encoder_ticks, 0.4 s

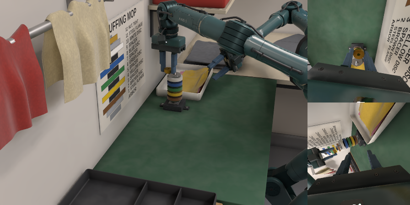R joints 104 69 -115 133 -135 21 -45, 448 -122 113, 59 66 -46, -31 -35 -89, 50. L joints 114 6 -111 48 120 -93 -64, 581 67 183, 0 0 -100, 98 -22 0, 30. Torso joints 275. Base. Camera 229 1330 700, 28 -85 -44, -95 -30 -1
3237,2835,734,3562,514,2286,1542,50,3340,2113,782,2598,3410,993,1321,30,275,0,0,2048

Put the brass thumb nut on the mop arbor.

3238,2835,734,3562,516,2286,1541,50,3334,2070,787,2554,3414,985,1324,25,275,0,0,2048
